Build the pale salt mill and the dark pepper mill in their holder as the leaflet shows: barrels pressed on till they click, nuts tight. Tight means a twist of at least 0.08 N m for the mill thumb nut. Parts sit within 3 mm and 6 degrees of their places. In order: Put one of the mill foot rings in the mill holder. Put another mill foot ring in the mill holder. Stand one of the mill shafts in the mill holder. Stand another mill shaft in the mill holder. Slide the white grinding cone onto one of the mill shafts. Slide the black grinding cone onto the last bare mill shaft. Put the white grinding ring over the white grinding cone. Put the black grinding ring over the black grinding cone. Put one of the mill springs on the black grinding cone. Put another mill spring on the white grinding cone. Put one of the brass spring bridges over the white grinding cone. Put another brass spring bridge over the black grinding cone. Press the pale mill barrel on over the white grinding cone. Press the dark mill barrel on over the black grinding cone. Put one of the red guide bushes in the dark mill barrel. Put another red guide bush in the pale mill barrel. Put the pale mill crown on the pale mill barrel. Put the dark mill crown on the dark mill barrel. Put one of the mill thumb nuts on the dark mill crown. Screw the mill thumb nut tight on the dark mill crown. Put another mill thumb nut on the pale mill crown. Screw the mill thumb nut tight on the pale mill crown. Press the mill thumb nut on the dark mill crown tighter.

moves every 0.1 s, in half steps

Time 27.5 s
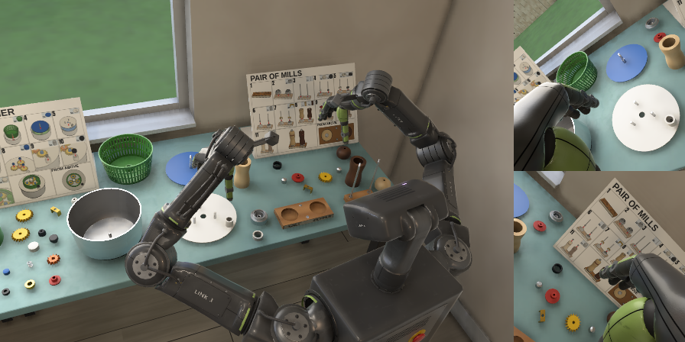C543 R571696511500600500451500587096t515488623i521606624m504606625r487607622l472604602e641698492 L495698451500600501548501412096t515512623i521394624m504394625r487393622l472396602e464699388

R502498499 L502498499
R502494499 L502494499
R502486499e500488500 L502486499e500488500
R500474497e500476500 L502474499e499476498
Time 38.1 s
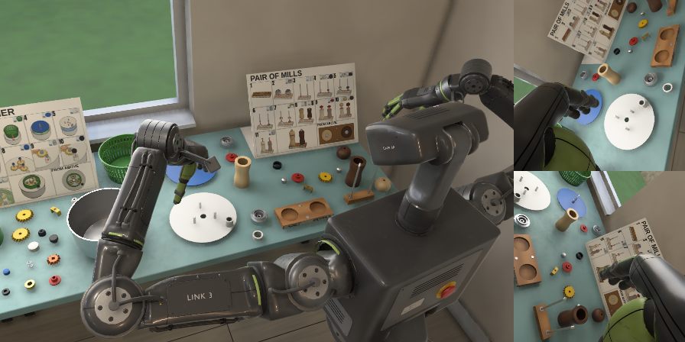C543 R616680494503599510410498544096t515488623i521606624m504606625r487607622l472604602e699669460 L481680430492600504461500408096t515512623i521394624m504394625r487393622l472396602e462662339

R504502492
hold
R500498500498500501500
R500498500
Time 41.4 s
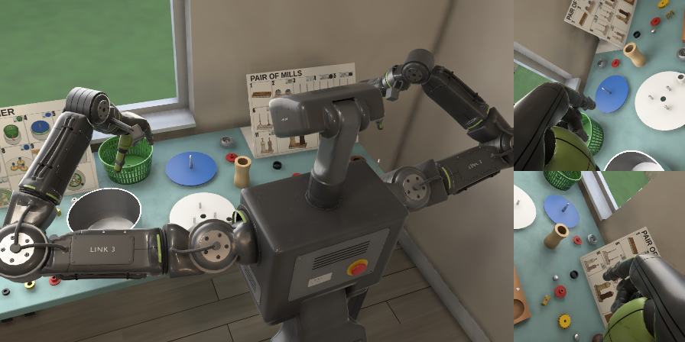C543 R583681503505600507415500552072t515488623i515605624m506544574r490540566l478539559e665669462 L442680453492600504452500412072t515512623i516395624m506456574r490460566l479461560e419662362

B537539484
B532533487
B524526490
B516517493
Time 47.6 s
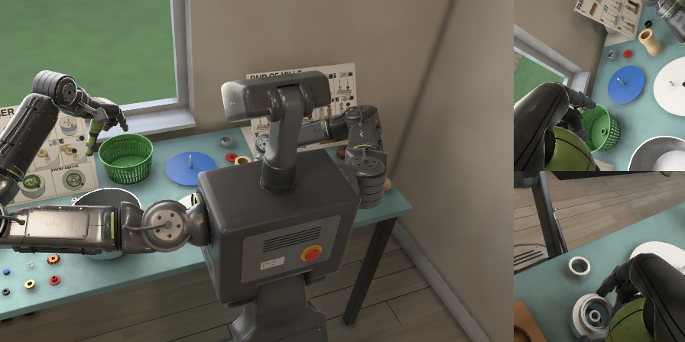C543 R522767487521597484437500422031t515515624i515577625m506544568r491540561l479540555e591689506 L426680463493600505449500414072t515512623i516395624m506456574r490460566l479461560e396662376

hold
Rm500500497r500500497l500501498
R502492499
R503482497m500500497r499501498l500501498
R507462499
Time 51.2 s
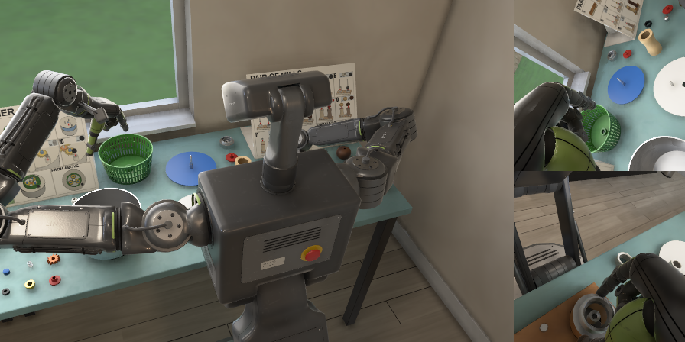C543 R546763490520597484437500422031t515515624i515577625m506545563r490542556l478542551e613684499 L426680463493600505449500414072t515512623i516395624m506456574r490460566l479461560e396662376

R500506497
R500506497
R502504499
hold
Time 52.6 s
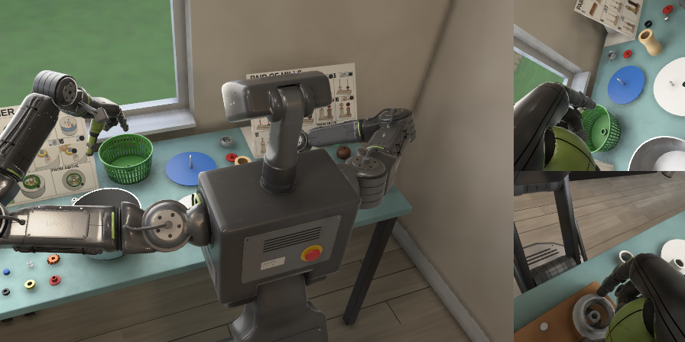C543 R546764490520597484437500422034t515513624i515579626m506545563r490542556l478542551e612684499 L426680464493600505449500414072t515512623i516395624m506456574r490460566l479461560e396662376

Rt500494500i500507500m500500502r500499501l500499501
Ri500507500m500499506r500497503l500500503
Rt500498500i500504500m500498507r500499506l500499504
Rm500499507r500499505l501498506
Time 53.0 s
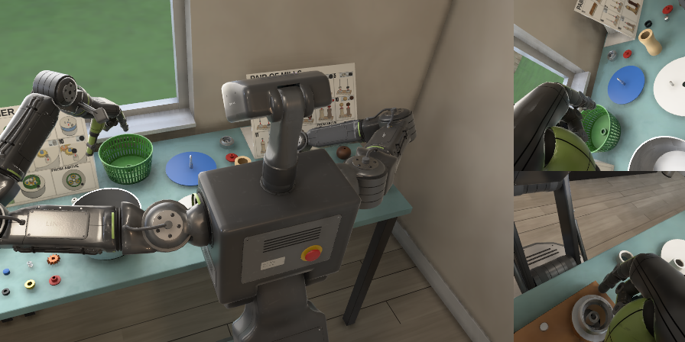C543 R546764490520597484437500422041t515508624i515585626m506543569r490540560l478541554e612684499 L426680463493600505449500414072t515512623i516395624m506456574r490460566l479461560e396662376

Rm500500506
Rr500500502l500499502
Rr500500502l500500502
Rm500500501r500500502
Rr500500502
R502496499r500500502
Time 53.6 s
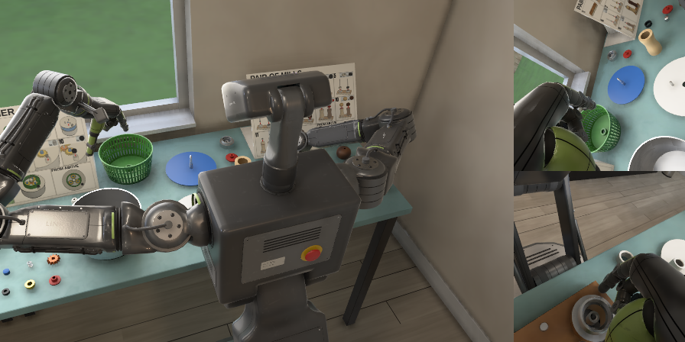C543 R546764490520597484437500422041t515509624i515585626m506543574r490540564l478540559e612684499 L426680463493600505449500414072t515512623i516395624m506456574r490460566l479461560e396662376

R502490499l501499501
R502476499
R502454499
R502432499t500499500i500501500
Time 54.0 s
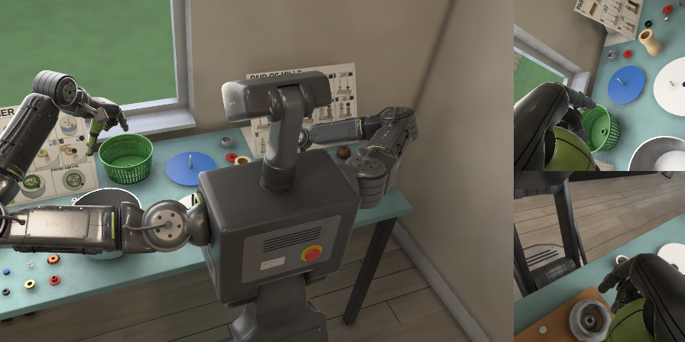C543 R546761490520597484437500422041t515509624i515585626m506543574r490540566l479539560e614682499 L426680464493600505449500414072t515512623i516395624m506456574r490460566l479461560e396662376

R502410499
R502394499e519454492
R503382500e518452491
R503376500e511454491
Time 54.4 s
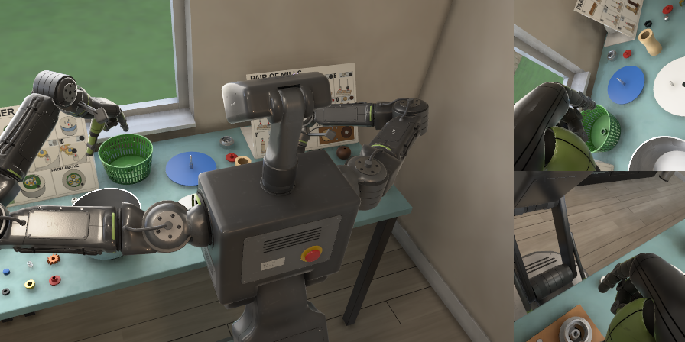C543 R546737490520597485437500422042t515508624i515586626m506543574r490540566l479539560e618674497 L426680463493600505449500414072t515512623i516395624m506456574r490460566l479461560e396663376

R500376500e509456492
R502382499e505458493
R502390499e499458496
R502410499
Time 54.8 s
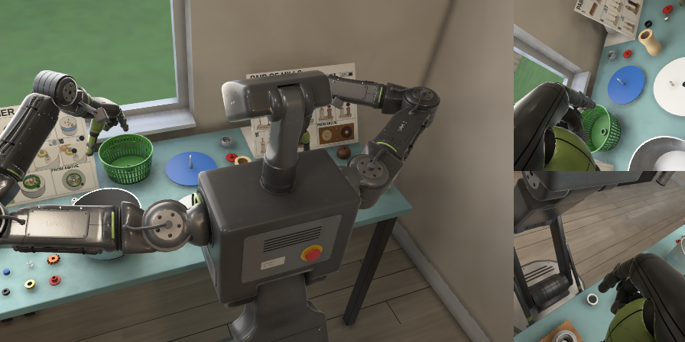C543 R547711490520597485437500422042t515508624i515586626m506543574r490540566l479539560e620664495 L426680463493600505449500414072t515512623i516395624m506456574r490460566l479461560e396662376

R502436499
R502462499
hold
hold
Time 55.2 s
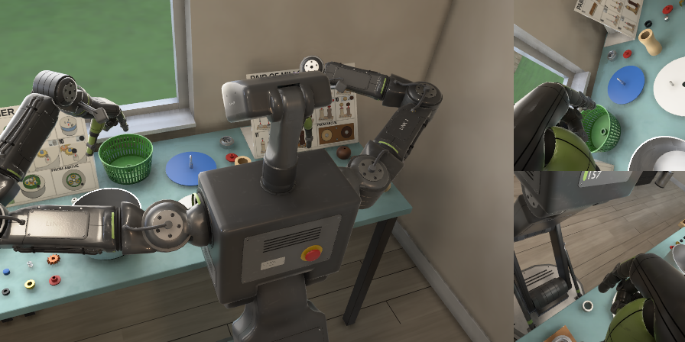C543 R547702490520597484437500422042t515508624i515586626m506543574r490540566l479539560e619661495 L426680463493600505449500414072t515512623i516395624m506456574r490460566l479461560e396662376

R502500499
hold
R502502499 L502500499
R502512499e500512500 L502512499e500514500
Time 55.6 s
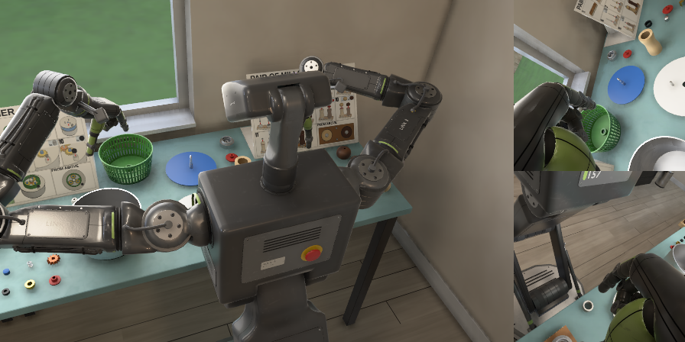C543 R546703490520597484437500422042t515508624i515586626m506543574r490540566l479539560e619661495 L426681464493600505449500414072t515512623i516395624m506456574r490460566l479461560e396662376

R502528499e500530500 L503530497e500532500
R500544497e500542500 L502542496e500544500
R500550497e500546500 L500548497e499546498
R502546499e500544500 L502544499e500542500
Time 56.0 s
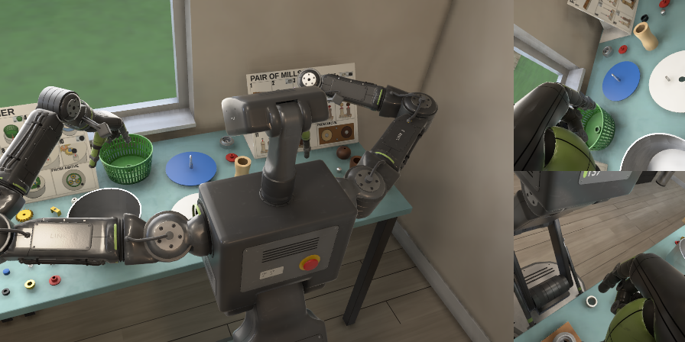C543 R546711490520597484437500422042t515508624i515586626m506543574r490540566l479539560e619669495 L426690463493600505449500414072t515512623i516395624m506456574r490460566l479461560e396671376

R502542499e500544500 L502542499e500542500
R502536499e500542500 L502538499e500542503
R502524499e500536500 L502526499e501536504
Re502518499
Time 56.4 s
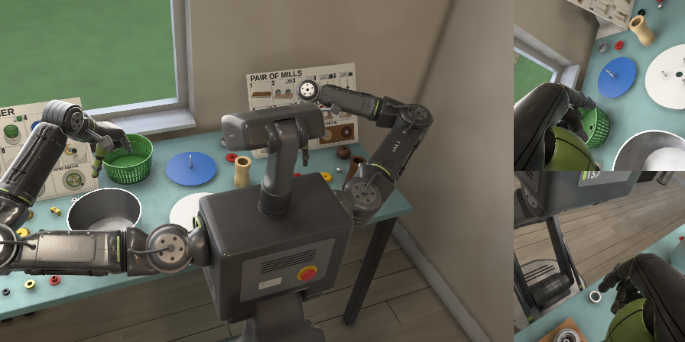C543 R546720490520597484437500422042t515508624i515586626m506543574r490540566l479539560e619678495 L426698464493600505449500414072t515512623i516395624m506456574r490460566l479461560e396680376

hold
R502498499
hold
hold
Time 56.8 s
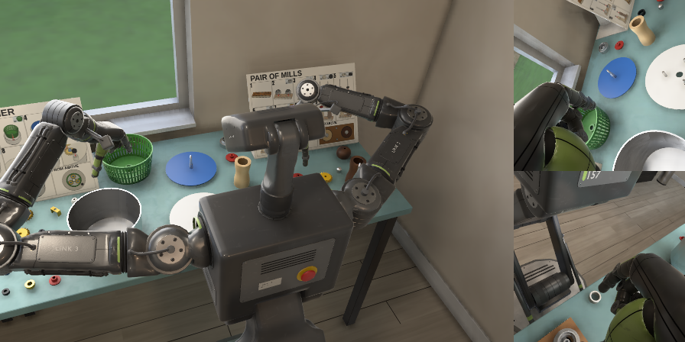C543 R546720490520597484437500422042t515508624i515586626m506543574r490540566l479539560e619678495 L426698464493600505449500414072t515512623i516395624m506456574r490460566l479461560e396680376

R498502504500506500500t500497500i500502500
R494504512500514500500
R488508523500526500500
R482512532499536498500t500499500
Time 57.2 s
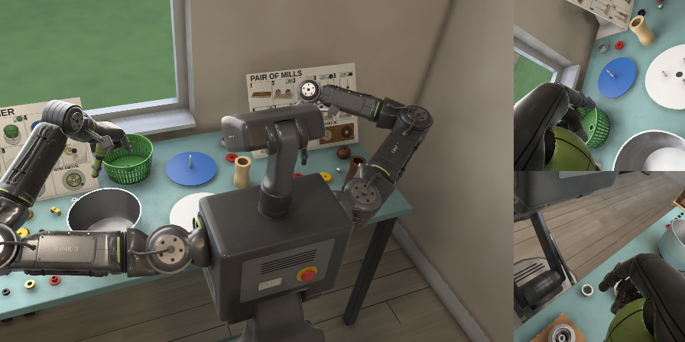C543 R544721494518597481427500432045t515505624i515588626m506543574r490540566l479539560e620679495 L426698463493600505449500414072t515512623i516395624m506456574r490460566l479461560e396680376

R479516540497546500500
R474518547497552500500e505500496
R473518550499556498500
R473516550499556498500
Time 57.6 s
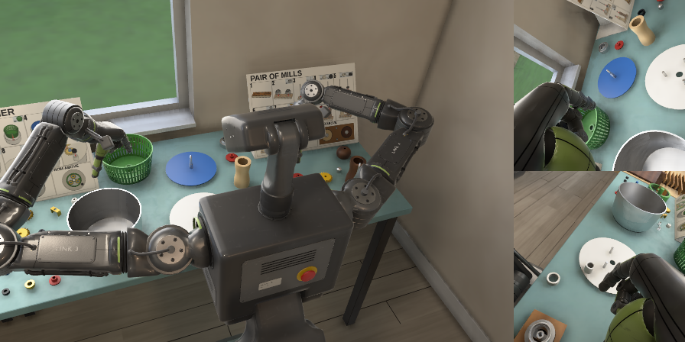C543 R538725504510596473406500466046t515505624i515588626m506543574r490540566l479539560e620680494 L426698464493600505449500414072t515512623i516395624m506456574r490460566l479461560e396680376

R472516548498556501500
R471518550498556501500
R473518550498556501500
R472518548498556501500e502496499
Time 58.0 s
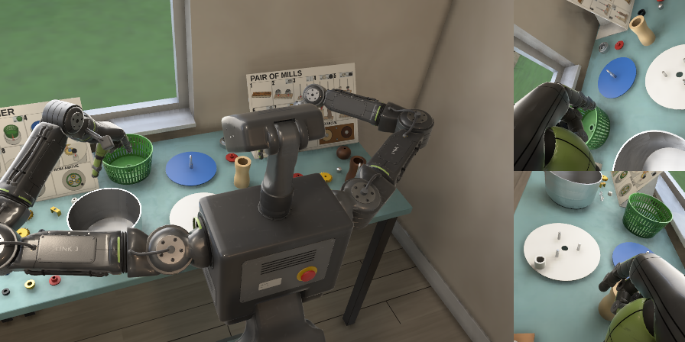C543 R530729515497595469400500508046t515505624i515588626m506543574r490540566l479539560e621681494 L426698464493600505449500414072t515512623i516395624m506456574r490460566l479461560e396680376

R472516548498556501500e496488501
R472516548498556501500
R472516545498556501500
R472516545498556501500
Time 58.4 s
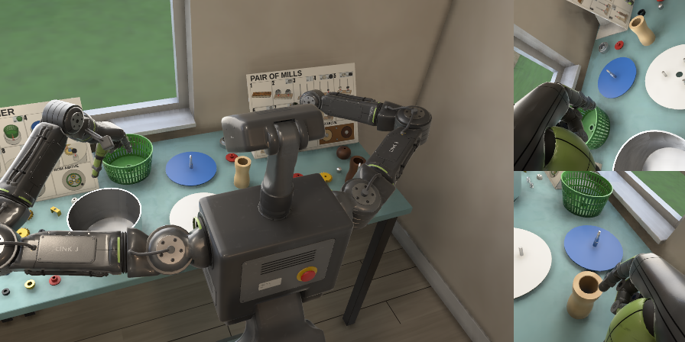C543 R523733526484594470412500548046t515505624i515588626m506543574r490540566l479539560e620679495 L426698463493600505449500414072t515512623i516395624m506456574r490460566l479461560e396680376

R471516547500556500500
R471516547501556502500
R470516545500556503500
R471516544500556503500
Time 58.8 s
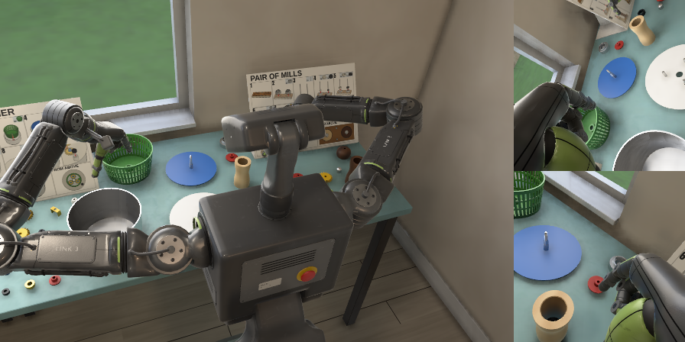C543 R516737537472593478439500579046t515505624i515588626m506543574r490540566l479539560e614675497 L426698464493600505449500414072t515512623i516395624m506456574r490460566l479461560e396680376

R470516545500556503500e456490522
R470516545500556503500
R471516547500556503500
R469516548503556503500
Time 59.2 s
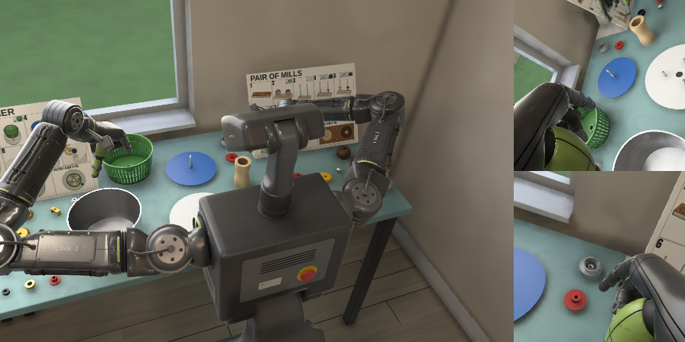C543 R509741548463592490477501597046t515505624i515588626m506543574r490540566l479539560e604674502 L426698464493600505449500414072t515512623i516395624m506456574r490460566l479461560e396680376

R470518545503558503500
R468518544501558502500e425512525
R470518545501558502500e417508521
R468518546503556503500
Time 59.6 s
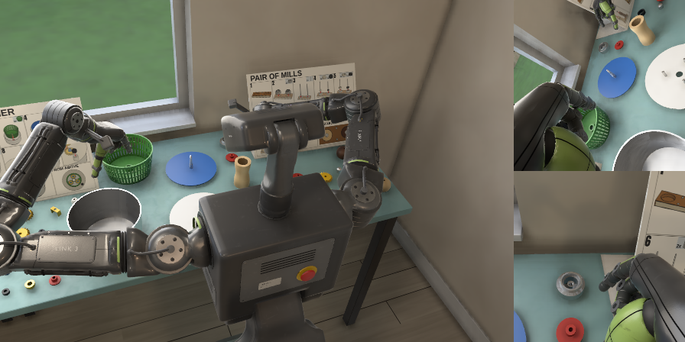C543 R502746558461592507519501598046t515505624i515588626m506543574r490540566l479539560e588677507 L426698463493600505449500414072t515512623i516395624m506456574r490460566l479461560e396680376

R470518545503556503500
R471520544501556502500
R470524542501556502500e398530501
R473526540503552503500e394536496
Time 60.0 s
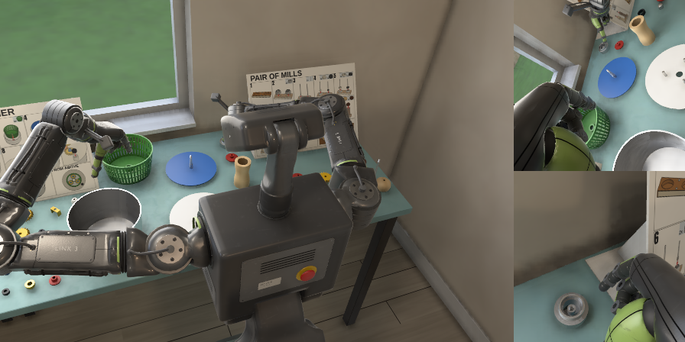C543 R495751569465591523557501582046t515505624i515588626m506543574r490540566l479539560e567683509 L426698463493600505449500414072t515512623i516395624m506456574r490460566l479461560e396680376

R478524533504544502500e409538489
R483522524503534500500e422538486
R490514513501522502500e444524488
R498510507501512502500e471514493
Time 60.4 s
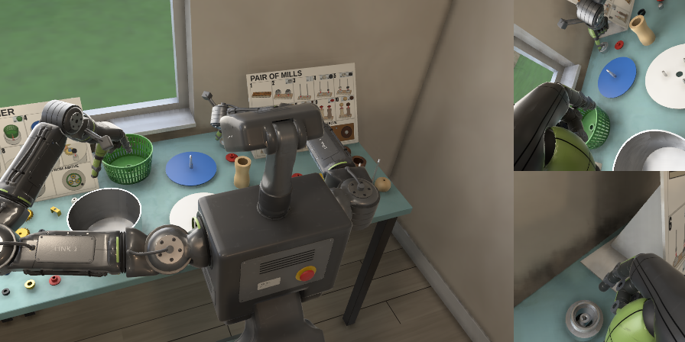C543 R491756574471590531574501567046t515505624i515588626m506543574r490540566l479539560e551690506 L425698463493600505449500414072t515512623i516395624m506456574r490460566l479461560e396680376

R503504503e485510497
Re494506499
R502496499500500500500
hold
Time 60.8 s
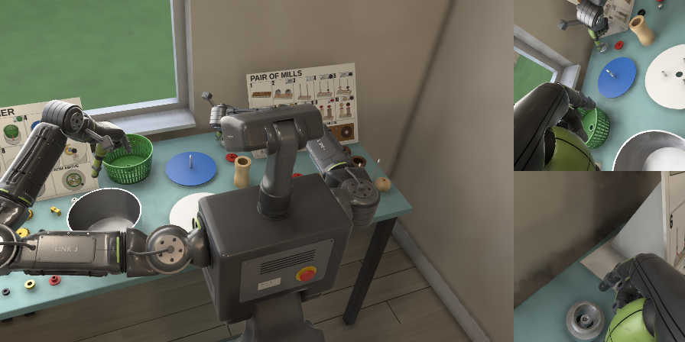C543 R491756574471590532575501566046t515505624i515588626m506543574r490540566l479539560e550691505 L426698463493600505449500414072t515512623i516395624m506456574r490460566l479461560e396680376

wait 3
R504498499
hold
R504498499
hold
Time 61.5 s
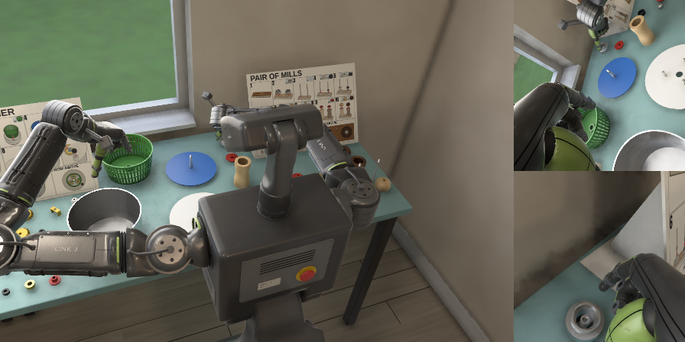C543 R491756574471590532575501566046t515505624i515588626m506543574r490540566l479539560e550691505 L426698463493600505449500414072t515512623i516395624m506456574r490460566l479461560e396680376

hold
hold
R502512506
R503528513
R503540513
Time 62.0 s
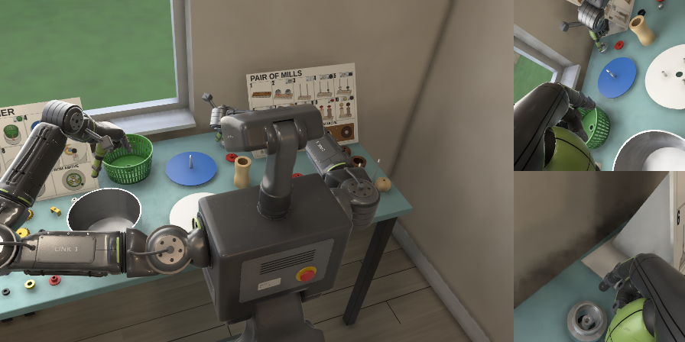C543 R491759576471590532575501566046t515505624i515588626m506543574r490540566l479539560e549694505 L426698463493600505449500414072t515512623i516395624m506456574r490460566l479461560e396680376

R503540507t500503500i500497500
R501532502t500505500i500496500l500500499
R502520499t500503500i500498500l500501500
R503510497t500505500i500496500l500500499
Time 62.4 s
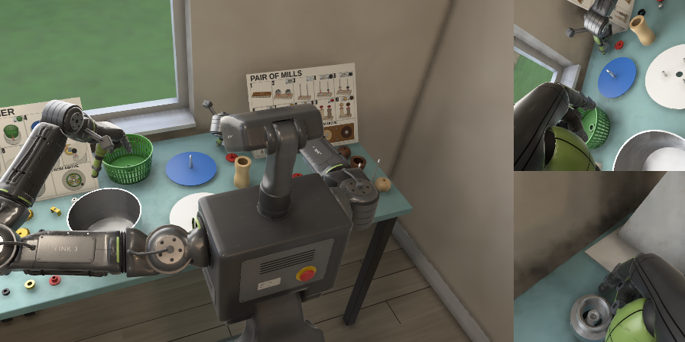C543 R491767577471590532575501566041t515509624i515585626m506543574r490540566l479539559e547699504 L426698463493600505449500414072t515512623i516395624m506456574r490460566l479461560e396680376

Rt500499500i500501500l500500501
Rt500499500i500501500
Rt500504500i500496500
Rt500504500i500496500
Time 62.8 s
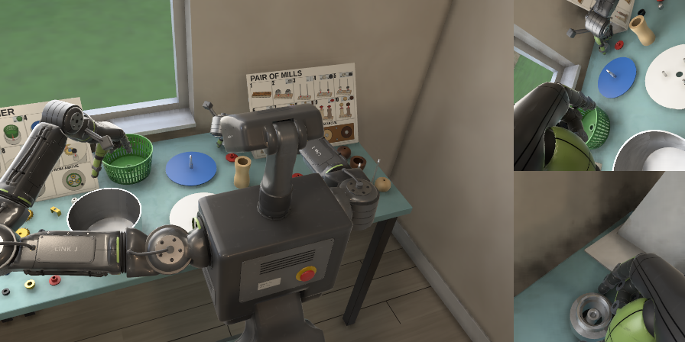C543 R491767577471590532575501566038t515511624i515583626m506543574r490540566l479539560e547700504 L426698463493600505449500414072t515512623i516395624m506456574r490460566l479461560e396680376

Rt500504500
Rt500504500i500495500l500500499
hold
Rt500499500i500495500
Rt500503500
Rt501510499i501490499m500500498r500501498l500500498
Rt501518497i502484497m500500497r500500497l501500497
Rt501518497i502484497m500500497
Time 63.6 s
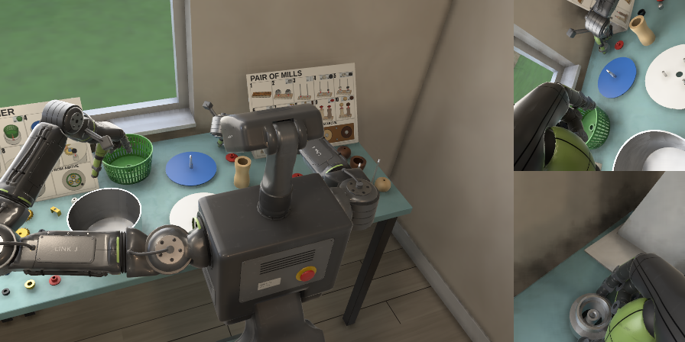C543 R492767577471590532575501566032t515514624i515578626m506544572r490541564l479539558e547700504 L426698463493600505449500414072t515512623i516395624m506456574r490460566l479461560e396680376

Rt501520497i502482496m500500497r500500497l501501497
Rm500500497r500500497
Rm500500497l500500498
Rm500500497r500500497l500500498
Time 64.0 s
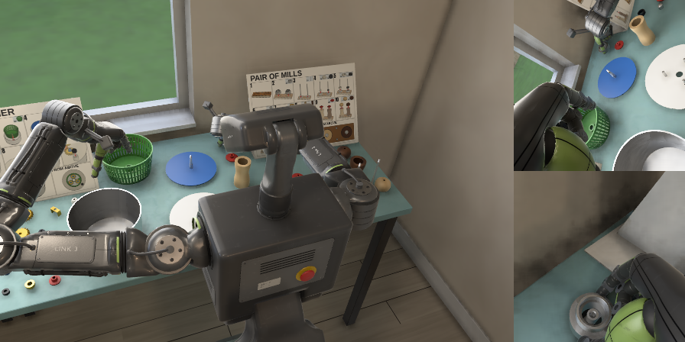C543 R491768577471590532575501566031t515514624i515577625m506544568r490540561l479540555e547700504 L426698463493600505449500414072t515512623i516395624m506456574r490460566l479461560e396680376

hold
R502496499m500500497r500501497l500501498
R502490499
R503484495500498500500m500500497l500501498
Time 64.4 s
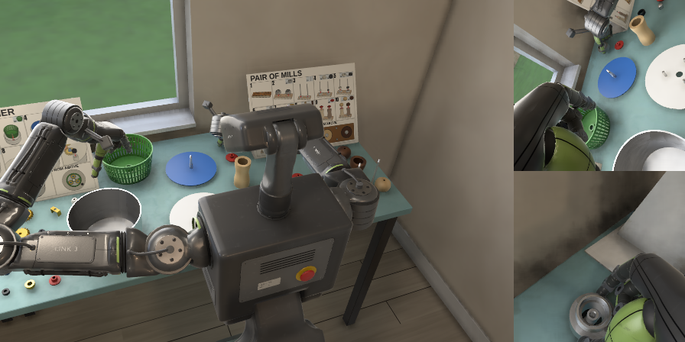C543 R491767577471590532575501566031t515514624i515577625m506544565r491541558l479540552e547699504 L426698463493600505449500414072t515512623i516395624m506456574r490460566l479461560e396680376

R507472487500490500500m500501498r499501498
R511460478500480500500
R517446463500466500500e576440521 Le500498500
R520440448500456500500e591432517
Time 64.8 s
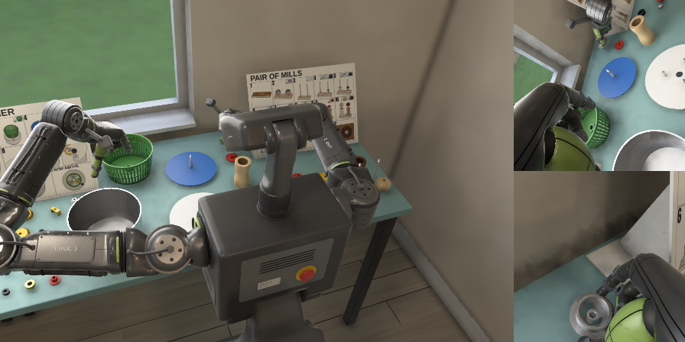C543 R493757571466590526561500579032t515514624i515577625m506545563r490542556l478541551e558691507 L426698464493600505449500414072t515512623i516395624m506456574r490460566l479461560e396680376

R523436440500448500500t502519497m500501499r500502499l500501500e604436508
R524436434498444501500e605444500
R523434433498442501500e601448491
R523438433497442500500
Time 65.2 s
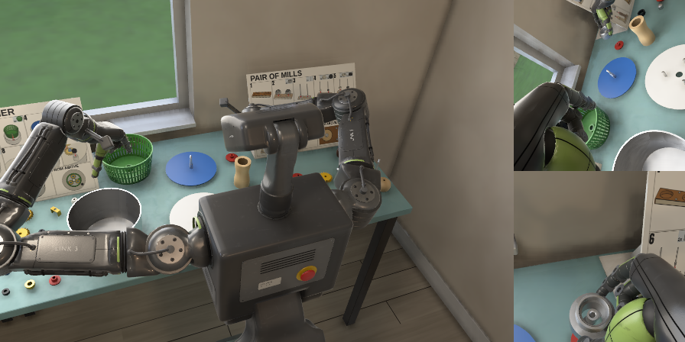C543 R498744556458590510524500597032t515514624i515577625m506545562r490543556l478542551e580678508 L426698463493600505449500414072t515512623i516395624m506456574r490460566l479461560e396680376

R526440433499442498500
R527442435500442500500
R537454437498442501500e587478468
R545470441498442501500e585486465
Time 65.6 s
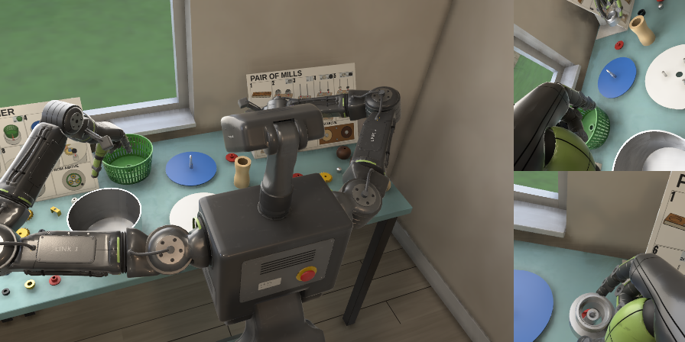C543 R505734542458591492481500598032t515514624i515577625m506545562r490543556l478542551e600671503 L426698463493600505449500414072t515512623i516395624m506456574r490460566l479461560e396680376

R554490443498442501500e584500463
R565508447498442501500
R569518455500444500500
R568524457500446500500e568550466
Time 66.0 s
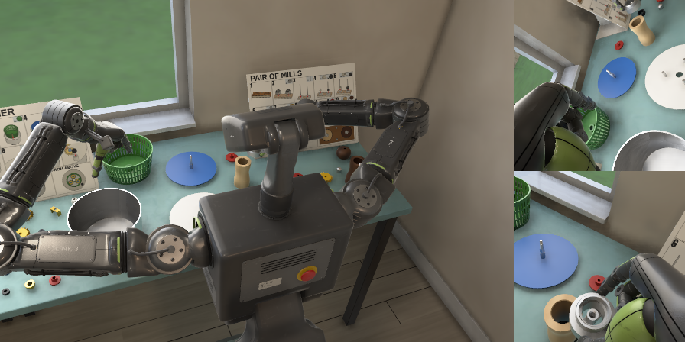C543 R519736531465591476443500582032t515514624i515577625m506545562r490543556l478542551e617674495 L426698463493600505449500414072t515512623i516395624m506456574r490460566l479461560e396680376

R568528457498446501500e565574466
R573532457498444501500e556570465
R574530455500442500500
R573530454500442500500
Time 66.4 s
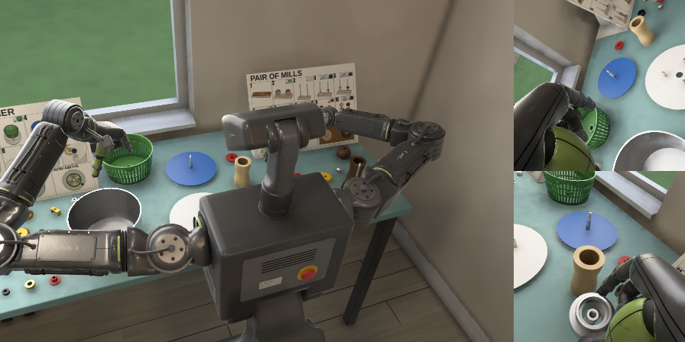C543 R535743521478591465414500552032t515514624i515577625m506545562r490543556l478542551e629687488 L426698464493600505449500414072t515512623i516395624m506456574r490460566l479461560e396679376

R573532454497442500500
R572532452497442500500
R572532452498442501500
R572532452498442501500
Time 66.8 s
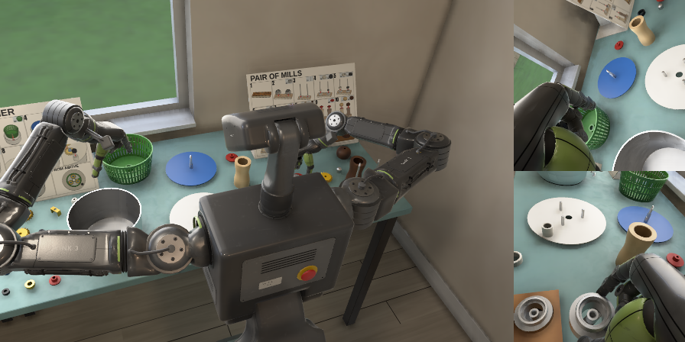C543 R551750511495591458401500511032t515514624i515577625m506545562r490543556l478542551e634691484 L426698464493600505449500414072t515512623i516395624m506456574r490460566l479461560e396679376

R572532452499442498500
R570530453499444498500
R560530459499452498500
R549528468499462498500
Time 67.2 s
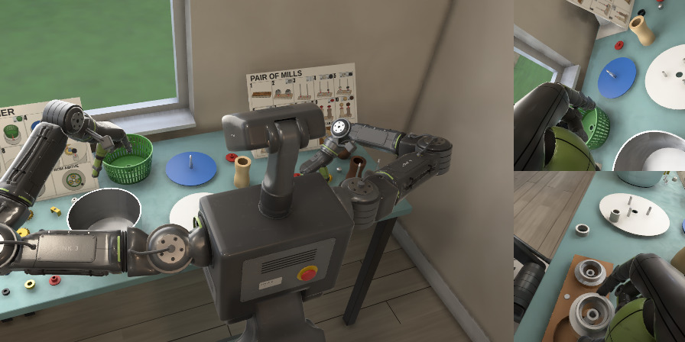C543 R566757502511591460404500474032t515514624i515577625m506545562r490543556l478542551e635694482 L426698463493600505449500414072t515512623i516395624m506456574r490460566l479461560e396679376

R532520479499474498500e498498504
R518514488500484500500
R508506494
R502502496499498498500
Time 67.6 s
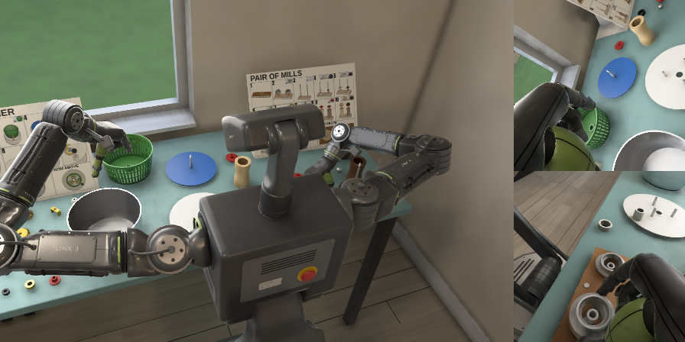C543 R569760500515591461407500464032t515514624i515577625m506545562r490543556l478542551e635694482 L426698464493600505449500414072t515512623i516395624m506456574r490460566l479461560e396680376

hold
hold
R502498499
hold
hold
R499498498
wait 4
R500502500
